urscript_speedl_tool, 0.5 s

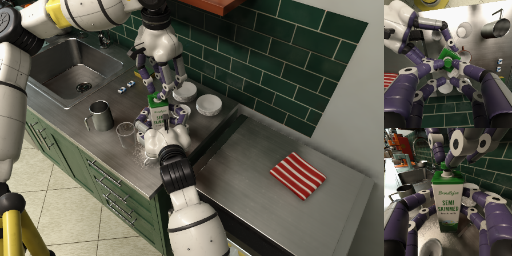R -110 766 748, -24 26 94, 97 0 25, 59, tips 29 -42 234, 29 43 234, -29 43 234, -29 -42 234. L -94 646 777, 0 100 0, -72 0 70, 20, tips 30 22 234, 29 -23 234, -29 -17 233, -29 18 233. Camera 910, 1 74 67, 100 -2 0

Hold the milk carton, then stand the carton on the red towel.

speedl(in_tool([0.000, 0.000, 0.000, 0.00, 0.00, 0.00]), a=5) # right
rq_move(199) # right
set_thumb([0.000, 0.000, 0.000]) # right
set_index([0.000, 0.000, 0.000]) # right
set_middle([0.000, 0.000, 0.000]) # right
set_ring([0.000, 0.000, 0.000]) # right
speedl(in_tool([-0.002, -0.001, 0.019, 0.00, 0.00, 0.00]), a=5) # left
rq_move(248) # left
set_thumb([0.000, 0.000, 0.000]) # left
set_index([0.000, -0.004, 0.001]) # left
set_middle([0.000, 0.000, 0.000]) # left
set_ring([0.000, 0.000, 0.000]) # left
